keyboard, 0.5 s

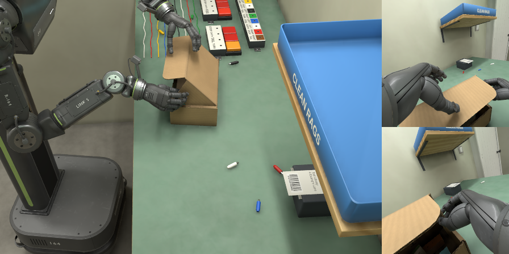R -25 851 946, 81 40 43, 52 -15 -84, 5, tips 13 30 104, 18 49 105, 4 46 105, -11 42 102, -23 44 91. L -26 773 1064, 9 79 -61, -93 28 23, 65, tips 13 -1 105, 18 -78 105, 3 -78 105, -11 -78 102, -23 -78 91. Base. Camera 1835, 0 72 69, 100 0 0

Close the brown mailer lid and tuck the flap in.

R> a4 r3 s2 z2 thumb 0 -3 1 index 0 4 1 middle 0 2 1 ring 0 2 0 little 0 2 0 L> d2 f10 w5 j1 x1
